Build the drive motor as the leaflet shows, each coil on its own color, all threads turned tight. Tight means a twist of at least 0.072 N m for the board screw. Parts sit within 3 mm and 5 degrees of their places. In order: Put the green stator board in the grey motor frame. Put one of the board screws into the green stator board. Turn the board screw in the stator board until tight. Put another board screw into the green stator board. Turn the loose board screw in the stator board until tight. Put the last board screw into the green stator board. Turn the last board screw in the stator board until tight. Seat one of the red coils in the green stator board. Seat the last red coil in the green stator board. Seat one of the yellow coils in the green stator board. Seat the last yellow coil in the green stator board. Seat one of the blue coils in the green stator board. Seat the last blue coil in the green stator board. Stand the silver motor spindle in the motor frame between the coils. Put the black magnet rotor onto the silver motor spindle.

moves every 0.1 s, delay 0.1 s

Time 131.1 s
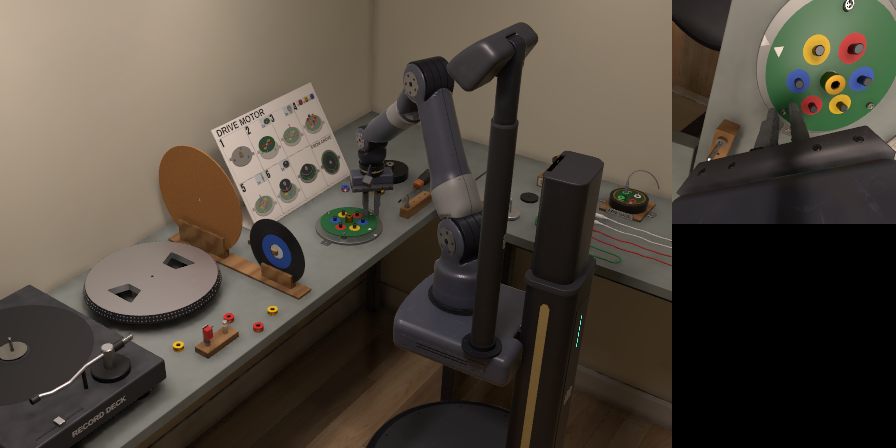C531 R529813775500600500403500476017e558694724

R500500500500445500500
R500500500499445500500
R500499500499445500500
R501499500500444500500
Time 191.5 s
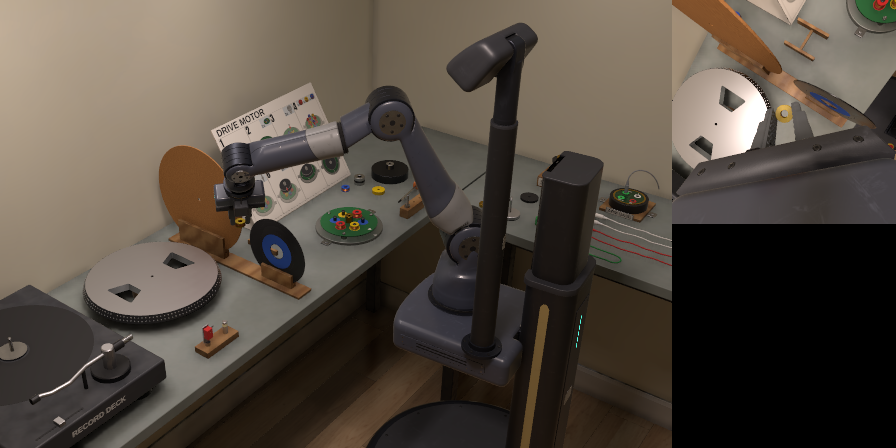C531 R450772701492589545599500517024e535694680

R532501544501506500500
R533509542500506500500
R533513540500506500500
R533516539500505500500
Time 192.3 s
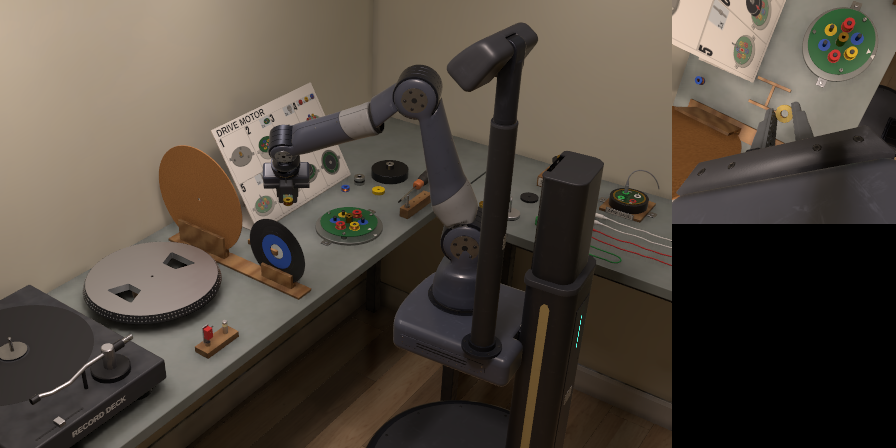C531 R477779736499589545600500501024e550687691

R533519538500504500500
R532520538500504500500
R531520537499504500500
R533521538499504499500
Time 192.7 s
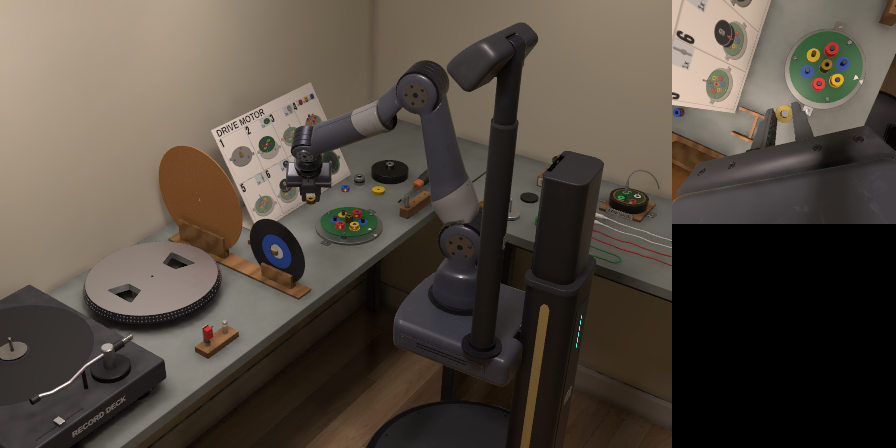C531 R491788753502589545600501495024e552687697

R533520537500504499500
R531520535500504500500
R527518532500503500500
R521515524500502500500
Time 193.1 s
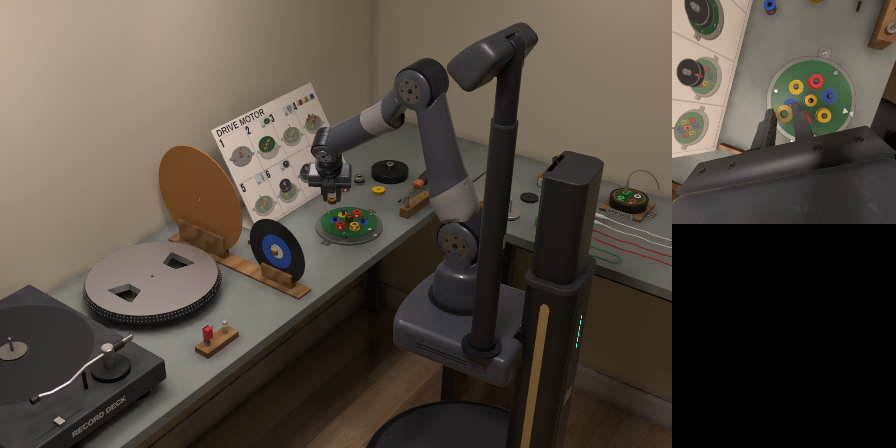C531 R504797769505590543599500489024e552688705

R513511515
R508511509501501500500
R504512504
R501511501
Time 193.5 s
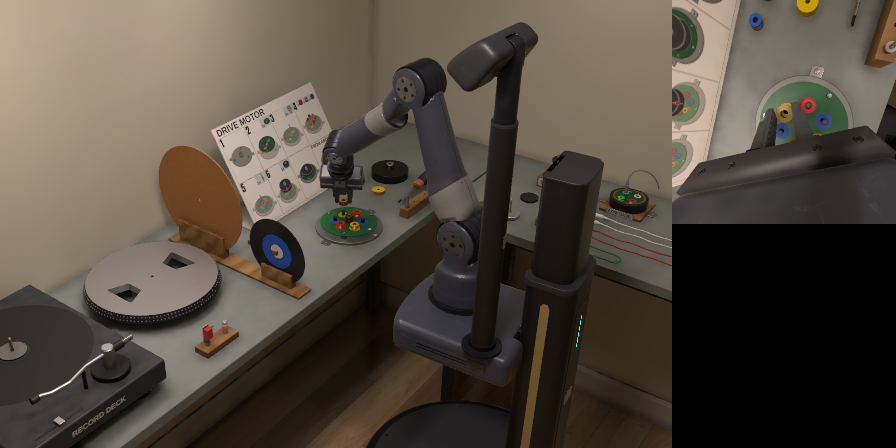C531 R511803776506590543599500487024e552690710

R501509500
R501505500
hold
R500500499
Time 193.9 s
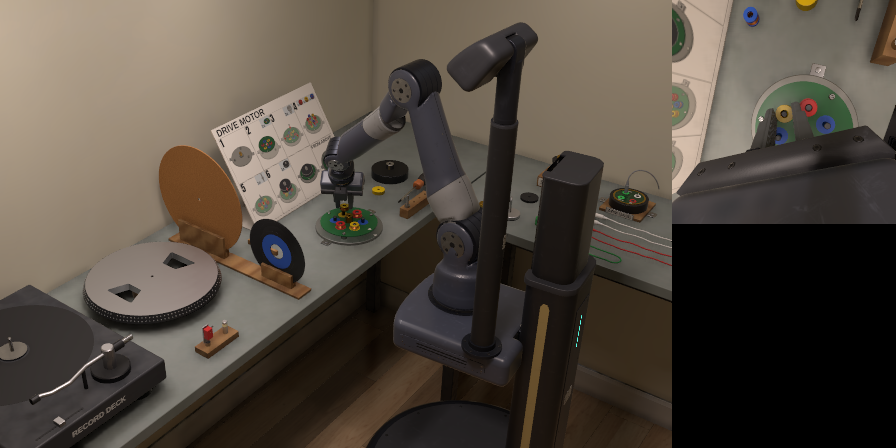C531 R511807777506590544599500487024e550692712

hold
hold
R501499500
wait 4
R500500500
hold
hold
hold
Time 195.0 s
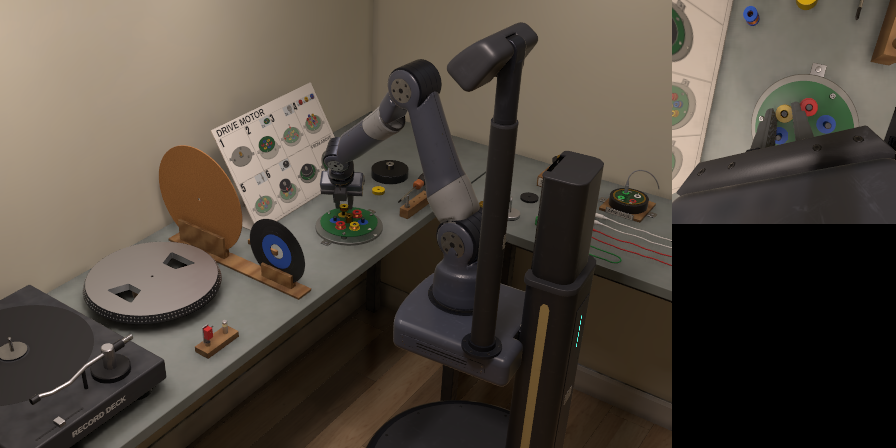C531 R511807777506590544599500487024e549692712

R500500499
R499501499
R499503499
R499504500
R500504500
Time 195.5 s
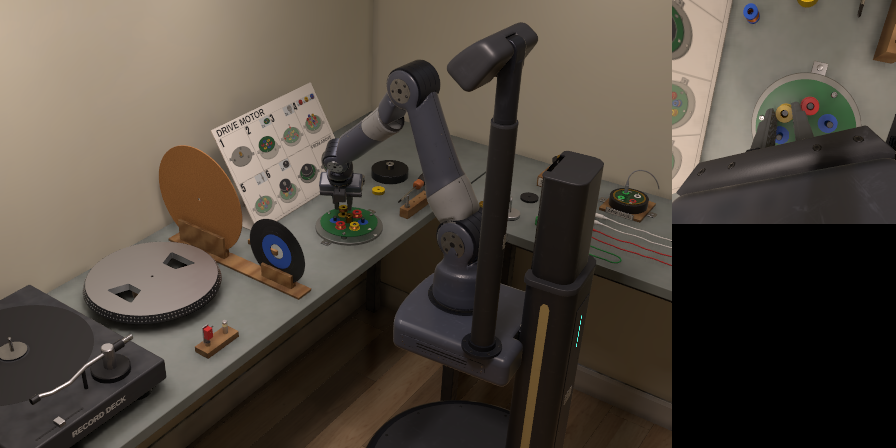C531 R510808776506590544599500487024e549692713

R500504500
R501505499
R501505499
R500504500
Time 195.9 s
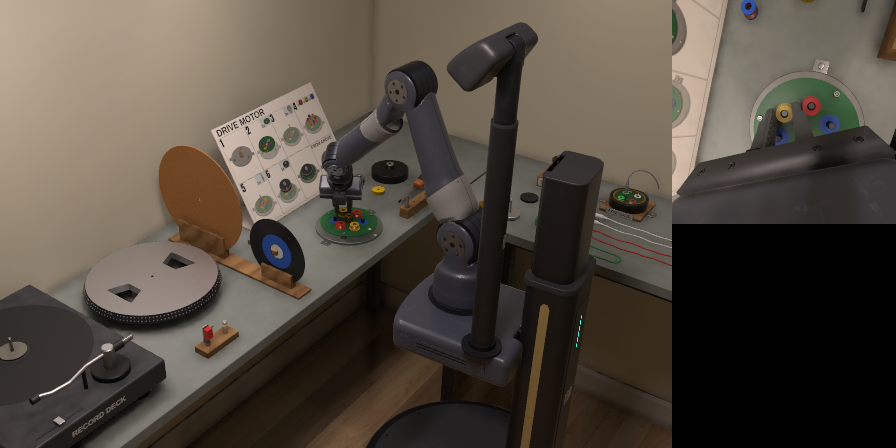C531 R510810776506590544599500487024e548693714

R500503500
R500502500
hold
hold
R500500500
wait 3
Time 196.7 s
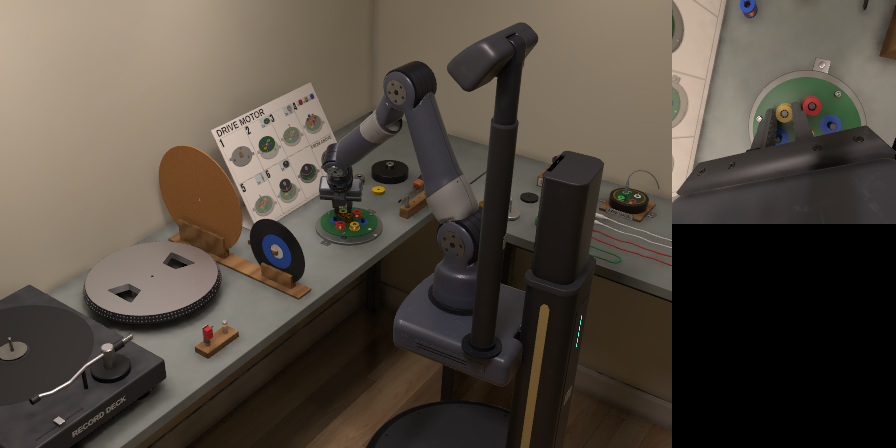C531 R510811776506590544599500487024e547694714

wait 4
R500500500500500500510
R500500500500500500505
hold
hold
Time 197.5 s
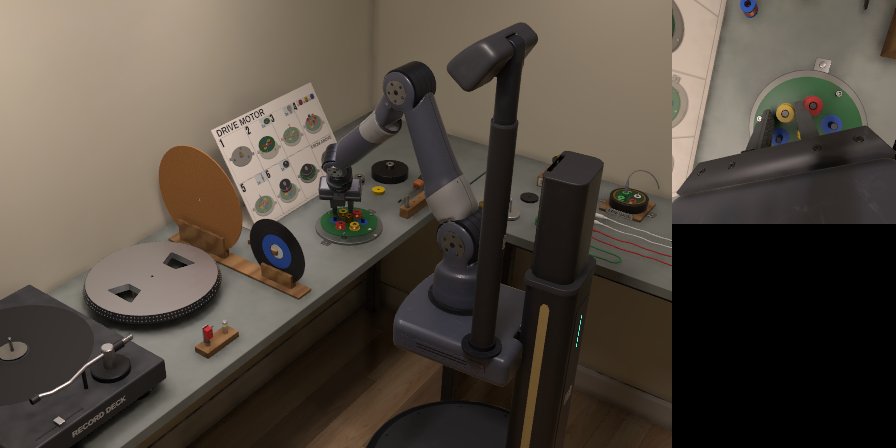C531 R510811776506590544599500487029e547694714

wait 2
R501494499
R501488501500500501513
R501481511501500500500
R502478523502500500500
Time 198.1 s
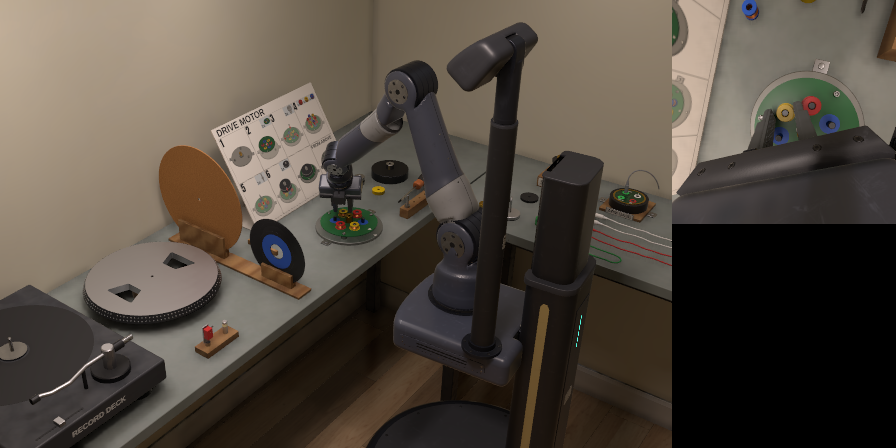C531 R510809777506590544599500487033e548693713

R502485538504500500500
R503494550506501499500
R503499555506501499500
R502499555507500499500
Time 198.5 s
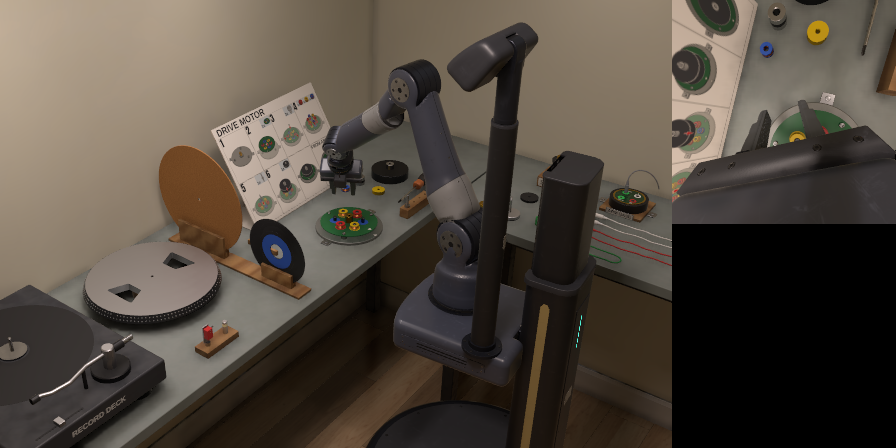C531 R511803792506587548599500486042e549694718

R502502549506500499500
R502506542506500499500
R501510525
R501512510
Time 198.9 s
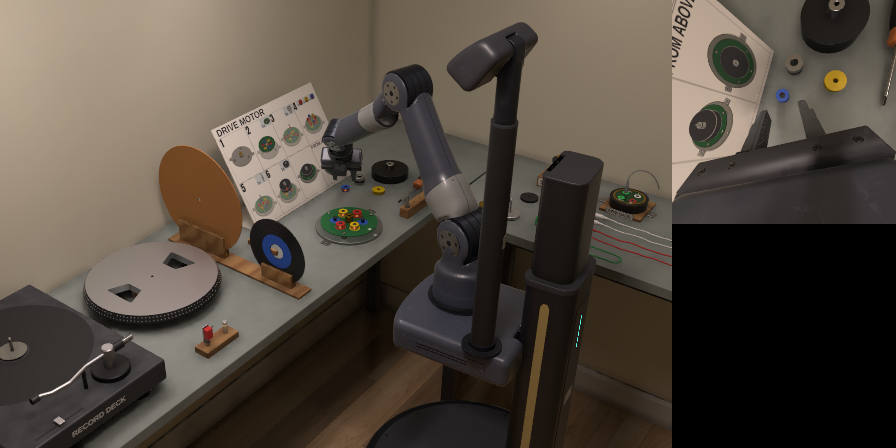C531 R512804811508584554599500486042e546701729

R501507501
hold
R500500499
hold
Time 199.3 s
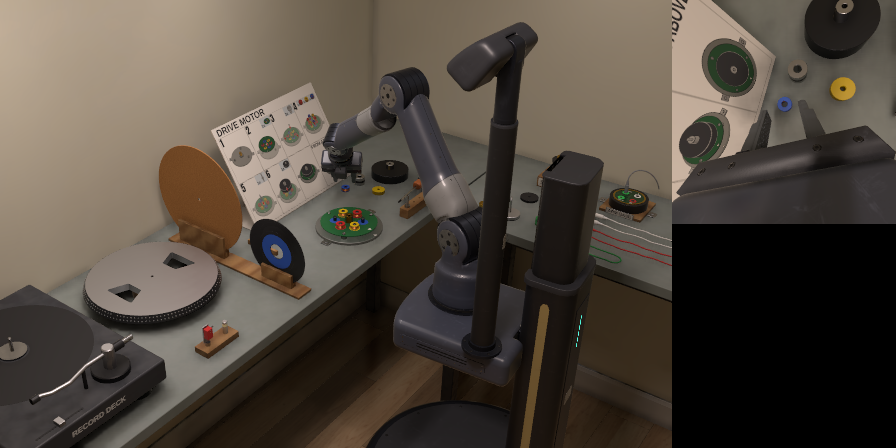C531 R512807816508582557599500486042e545703731

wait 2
R501505502
R501511506
R501515508
R501515509
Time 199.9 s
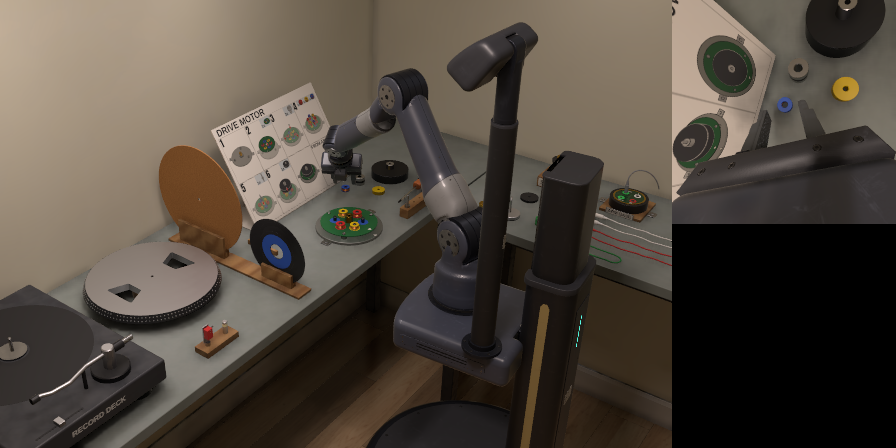C531 R512809816508582556599500486042e544705733

R502514509
R502510507
R501505503
hold
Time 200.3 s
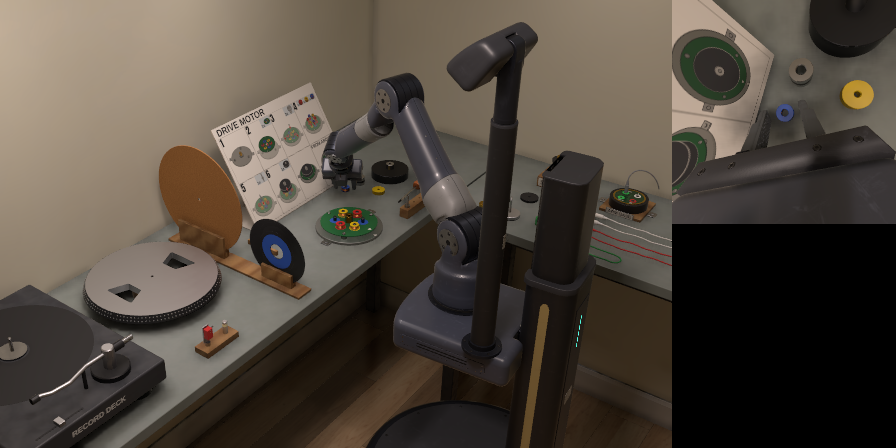C531 R512816821508582556599500486042e543709737

hold
R501500500500500500475
hold
hold
hold
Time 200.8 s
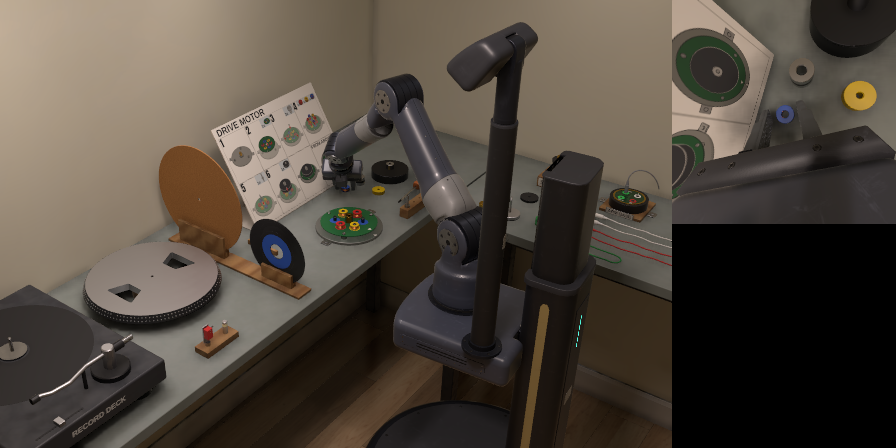C531 R512817821508582556599500486032e543710738

hold
hold
R500499499500500501492
hold
hold
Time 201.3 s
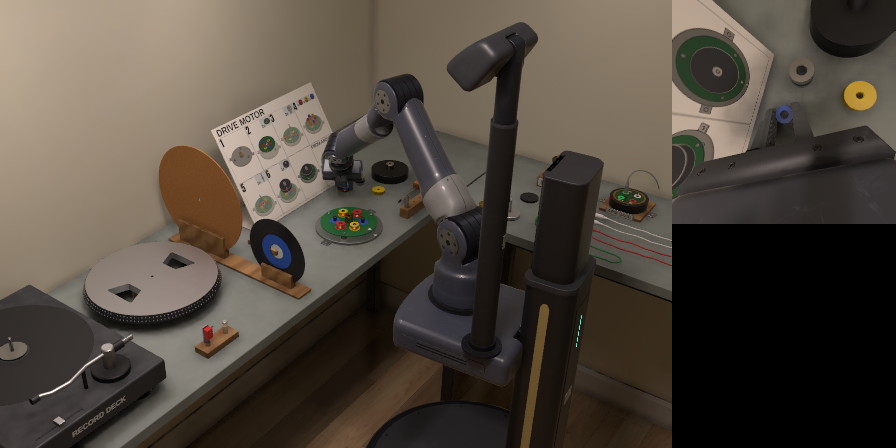C531 R512817821508582556599500486024e543710738

R501499500
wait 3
R500492499
R501484498
R502471494
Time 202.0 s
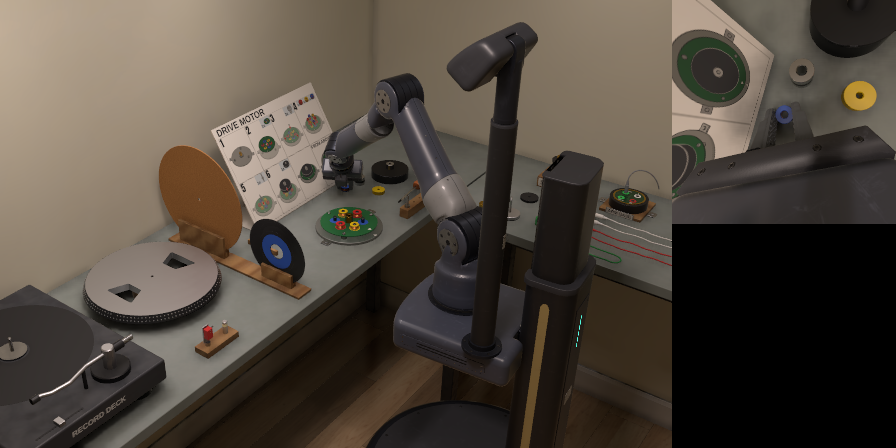C531 R512816821507582556599500486024e543709737

R504463486500499499500
R506469469500497500500
R510483455500496500500
R512494448500497500500
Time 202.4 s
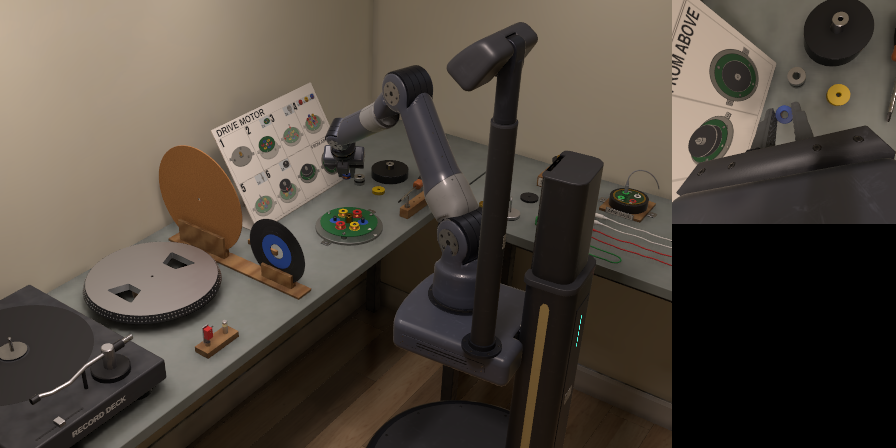C531 R513803814506582557599500488024e548700728

R512498445500497500500
R511500445500496500500
R511500447500496500500
R511500446500496500500
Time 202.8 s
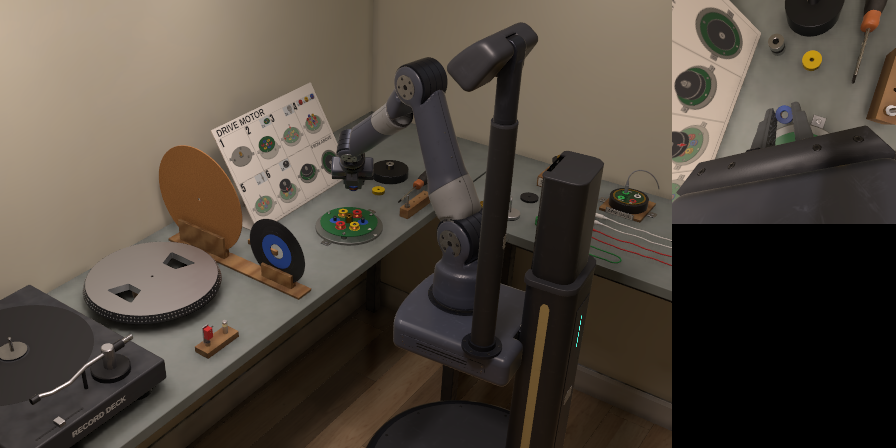C531 R518801792503582558600501494024e554691714

R511501450499496500500
R509505460499497500500
R506509472
R503513485500499500500
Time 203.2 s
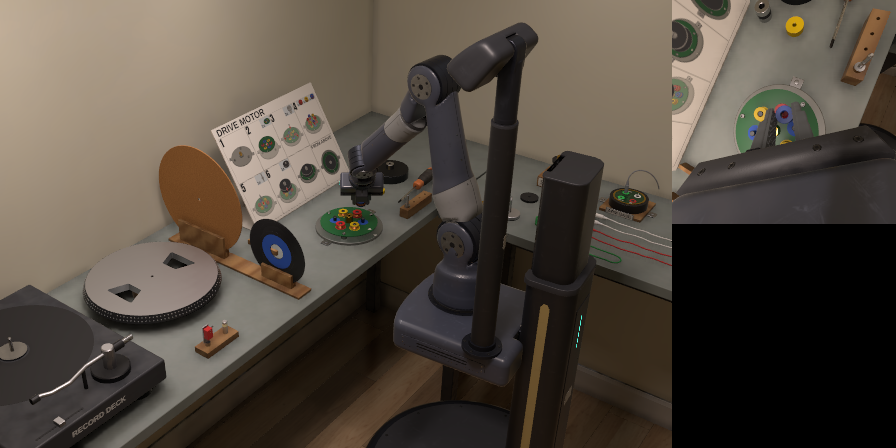C531 R522802771500582558600501500024e560686703

R501514495
R501509499
hold
hold
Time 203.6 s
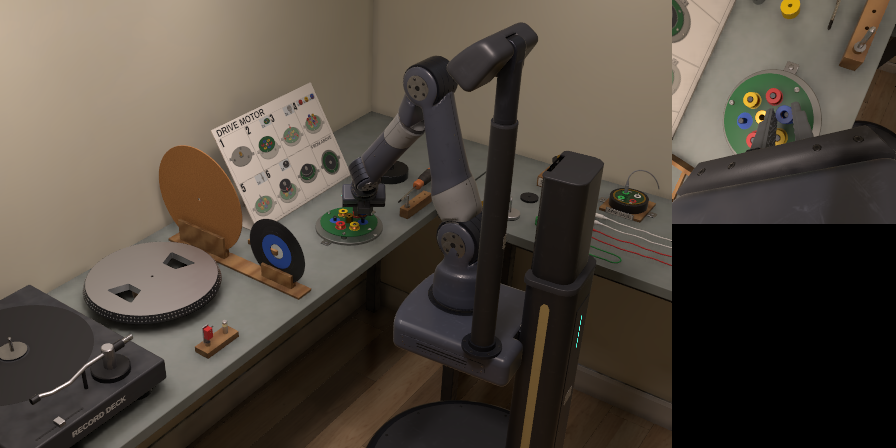C531 R523807767499582558600500500024e557687704

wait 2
R500500500
R501502500
R501504499
R501504499
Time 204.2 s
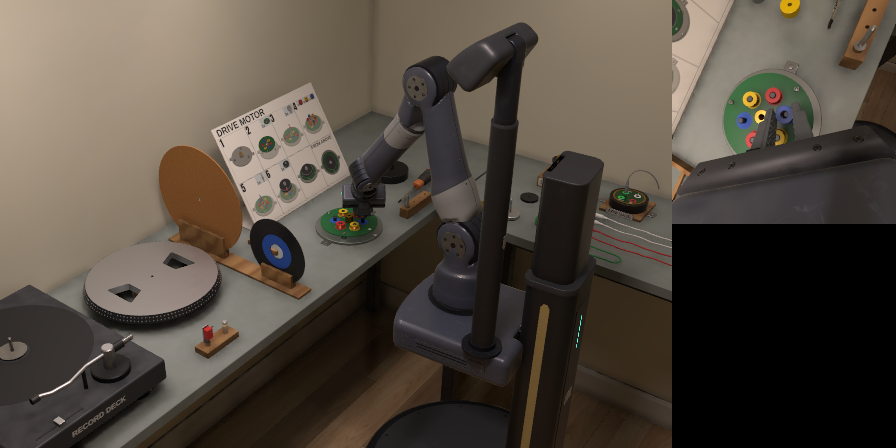C531 R523807767499582558600500500024e557687704

R501504500
R501505500
R500506500
R500506499
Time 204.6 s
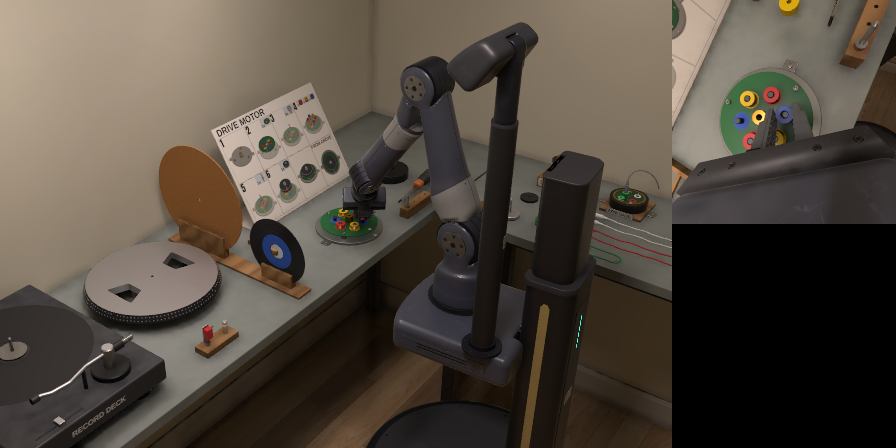C531 R524809767499581558600501500024e555688705

R500505499
R500505499
hold
hold
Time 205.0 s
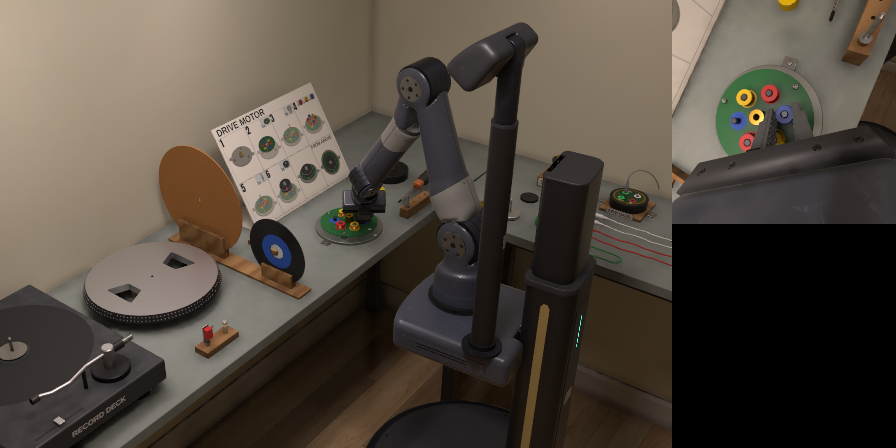C531 R524811767500582558600500500024e553689707

R500500500500500500500
hold
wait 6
R500500500500500500510
R500500500500500500505
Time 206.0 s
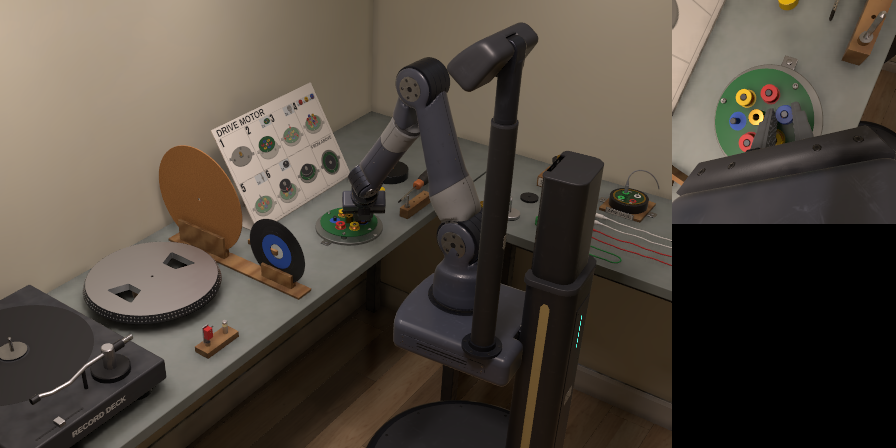C531 R523812767500582558600500500024e553689707

hold
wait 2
R501499500
hold
hold
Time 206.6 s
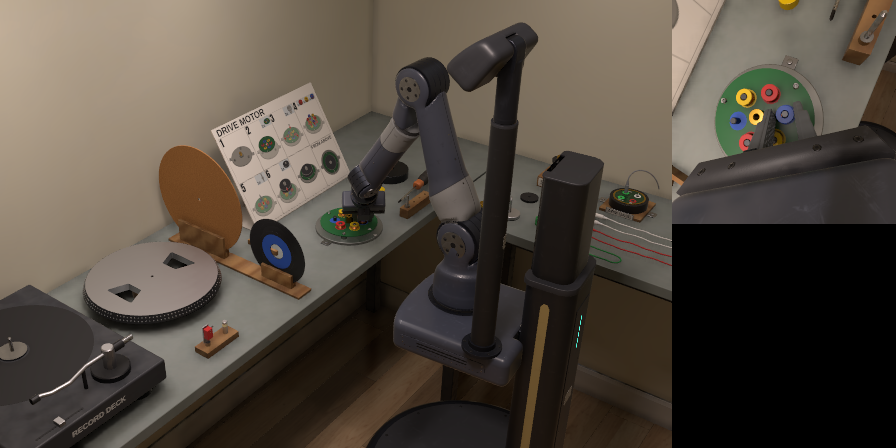C531 R523812767500582558600500500029e553689707

R501499500
R501495499
R500488498499499500500
R494477496499497500500
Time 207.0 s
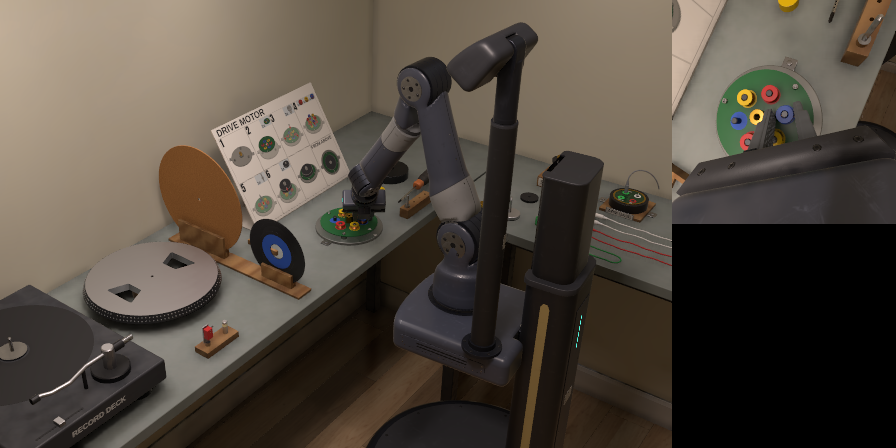C531 R524811767500582558600500500029e554688706

R486470493500495500500
R472478486500490500500
R460491481500484500500
R455497479500482500500
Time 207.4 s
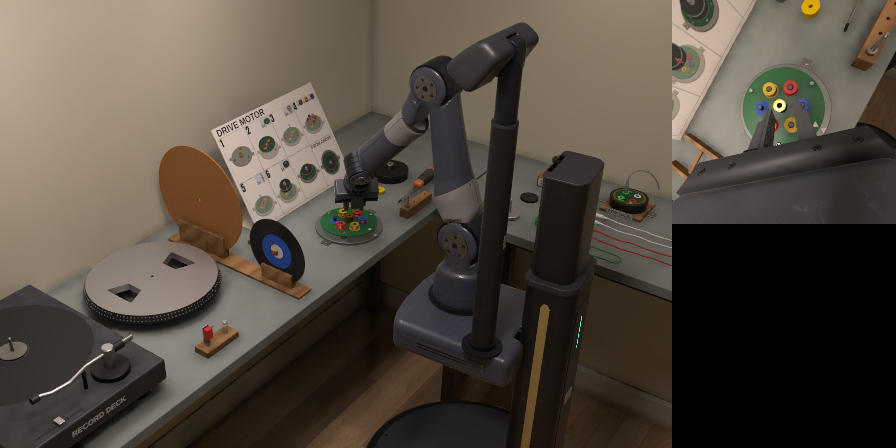C531 R515801762493582557599500512029e560685699

R453498477500482500500
R454499477500482500500
R454499477499482500500
R455498477499482501500
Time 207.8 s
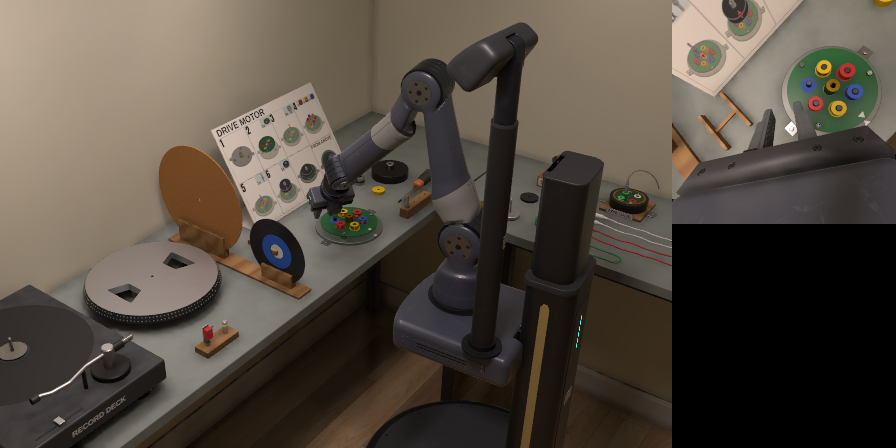C531 R494800752479582553592499538029e555686697

R455499477500482501500
R454499478500482500500
R453499480499482500525
R456499485499484501500
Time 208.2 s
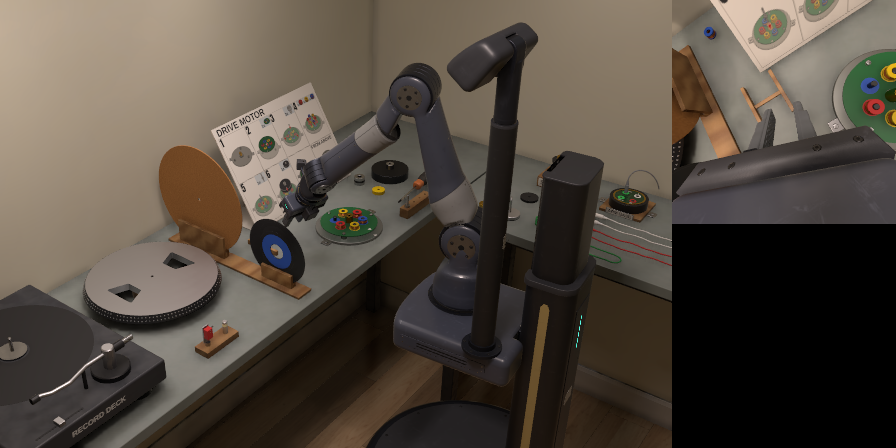C531 R474799742465582545579499562029e548688696

R459499491500487501500
R461499498500490500500
R465500504499492500500
R467501509499494501500
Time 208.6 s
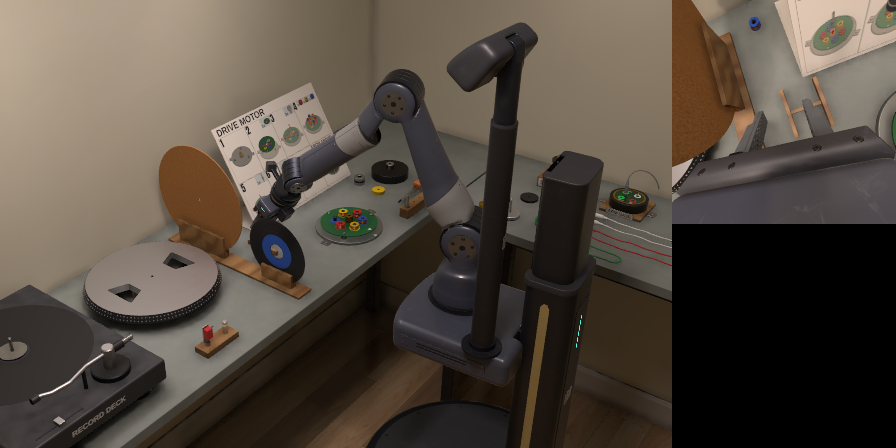C531 R458799739458582539568499574054e540692697

R468501513500496501500
R471501517
R473500519
R474501520
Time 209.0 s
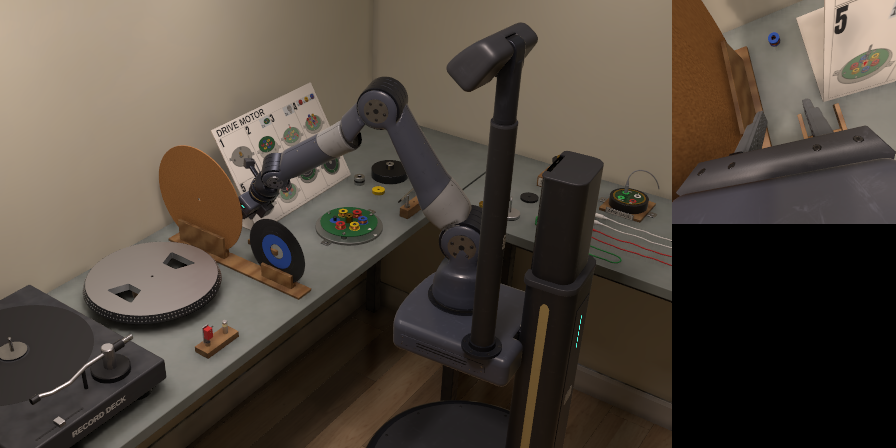C531 R442800746456582536563500578054e531698701

R473501520
R473501521
R475500521
R478501518
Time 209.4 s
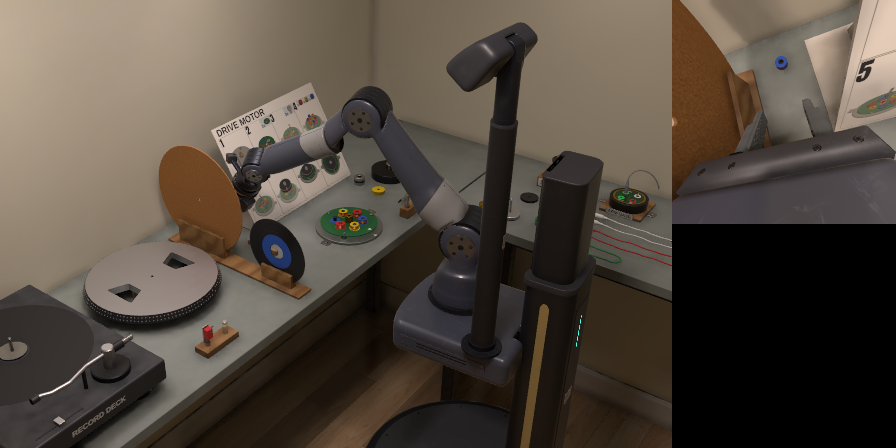C531 R431801753456582536563500578054e523706706

R481502516
R483502514
R483502514
R486503512
